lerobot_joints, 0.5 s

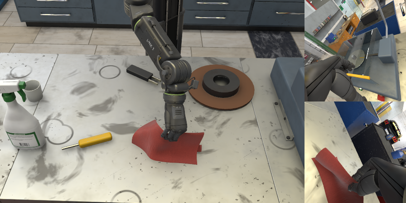R joints 55 61 -67 49 60 -47 19, 541 -620 85, -20 -15 -97, 89 -44 -12, 0, tips 12 30 105, 18 41 105, 3 42 106, -11 38 102, -23 40 92. L joints 123 11 -110 87 87 -69 77, 569 -30 399, 0 0 -100, -100 0 0, 81, tips 13 10 103, 18 -89 104, 3 -90 105, -11 -90 102, -24 -88 86. Torso joints 867. Camera 939 -1079 827, -52 49 -70, 68 73 0
{"right_j1.pos": 55.3, "right_j2.pos": 60.9, "right_j3.pos": -66.8, "right_j4.pos": 49.2, "right_j5.pos": 60.3, "right_j6.pos": -47.3, "right_j7.pos": 18.8, "right_grip.pos": 0, "right_thumb_x.pos": 12.0, "right_thumb_y.pos": 29.9, "right_thumb_z.pos": 105.1, "right_index_x.pos": 17.9, "right_index_y.pos": 40.9, "right_index_z.pos": 105.1, "right_middle_x.pos": 3.2, "right_middle_y.pos": 41.6, "right_middle_z.pos": 105.7, "right_ring_x.pos": -10.8, "right_ring_y.pos": 38.5, "right_ring_z.pos": 102.4, "right_little_x.pos": -23.2, "right_little_y.pos": 39.9, "right_little_z.pos": 91.9, "left_j1.pos": 123.3, "left_j2.pos": 11.1, "left_j3.pos": -110.3, "left_j4.pos": 86.7, "left_j5.pos": 87.4, "left_j6.pos": -68.9, "left_j7.pos": 76.8, "left_grip.pos": 100, "left_thumb_x.pos": 12.6, "left_thumb_y.pos": 10.3, "left_thumb_z.pos": 103.3, "left_index_x.pos": 17.7, "left_index_y.pos": -89.0, "left_index_z.pos": 104.2, "left_middle_x.pos": 3.3, "left_middle_y.pos": -89.5, "left_middle_z.pos": 105.2, "left_ring_x.pos": -10.5, "left_ring_y.pos": -90.1, "left_ring_z.pos": 102.1, "left_little_x.pos": -23.7, "left_little_y.pos": -87.9, "left_little_z.pos": 85.7, "t1.pos": 867.2}

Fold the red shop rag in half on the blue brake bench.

{"right_j1.pos": 56.9, "right_j2.pos": 59.4, "right_j3.pos": -67.2, "right_j4.pos": 47.1, "right_j5.pos": 60.5, "right_j6.pos": -49.3, "right_j7.pos": 15.0, "right_grip.pos": 0, "right_thumb_x.pos": 18.3, "right_thumb_y.pos": 69.7, "right_thumb_z.pos": 81.2, "right_index_x.pos": 14.8, "right_index_y.pos": 19.1, "right_index_z.pos": 93.2, "right_middle_x.pos": 4.5, "right_middle_y.pos": 29.4, "right_middle_z.pos": 98.6, "right_ring_x.pos": -10.4, "right_ring_y.pos": 38.4, "right_ring_z.pos": 102.1, "right_little_x.pos": -22.7, "right_little_y.pos": 40.6, "right_little_z.pos": 91.8, "left_j1.pos": 123.4, "left_j2.pos": 11.1, "left_j3.pos": -110.2, "left_j4.pos": 86.8, "left_j5.pos": 87.4, "left_j6.pos": -68.9, "left_j7.pos": 76.8, "left_grip.pos": 100, "left_thumb_x.pos": 12.6, "left_thumb_y.pos": 10.3, "left_thumb_z.pos": 103.3, "left_index_x.pos": 17.7, "left_index_y.pos": -89.0, "left_index_z.pos": 104.2, "left_middle_x.pos": 3.3, "left_middle_y.pos": -89.5, "left_middle_z.pos": 105.2, "left_ring_x.pos": -10.5, "left_ring_y.pos": -90.1, "left_ring_z.pos": 102.1, "left_little_x.pos": -23.7, "left_little_y.pos": -87.9, "left_little_z.pos": 85.7, "t1.pos": 867.2}
